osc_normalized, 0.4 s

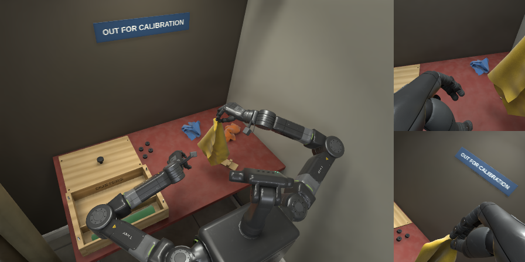R 487 -212 1262, 52 24 -82, 74 34 57, 0, tips 15 38 126, 24 51 126, 6 52 126, -10 43 56, -22 42 51. L 458 -37 1072, 8 -61 -79, -100 -3 -7, 44, tips 15 -17 124, 24 -76 125, 7 -77 125, -10 -41 66, -21 -40 59. Base. Camera -194 369 2026, 60 -40 -69, -49 -87 9

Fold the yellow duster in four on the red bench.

[-0.001, 0.001, 0.051, 0.000, 0.000, 0.000, 1.00, 0.000, 0.000, 0.000, 0.000, 0.000, 0.000, 0.000, 0.000, 0.000, 0.000, 0.000, 0.000, 0.000, 0.000, 0.000, -0.006, -0.216, 0.093, -0.342, 0.013, 0.173, 0.08, 0.000, 0.000, 0.000, 0.000, 0.000, 0.000, 0.000, 0.000, 0.000, 0.000, 0.000, 0.000, 0.000, 0.000, 0.000, 0.000, 0.000, 0.000]
